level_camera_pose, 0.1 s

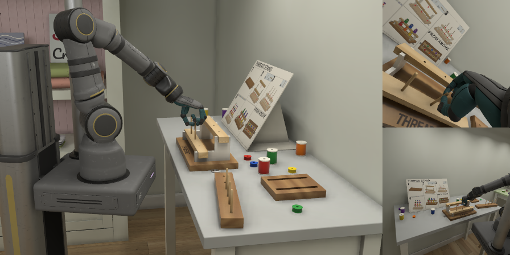R 16 366 1377, 13 99 3, 99 -13 -10, 0, tips 14 31 90, 16 46 92, 5 36 59. Base. Camera 465, 0 26 97, 100 0 0
R504592594513599503599487490000t500500500i500500500m500500500 B500500500

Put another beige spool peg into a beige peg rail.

R504592594513599503599487490002t500497500i500502500
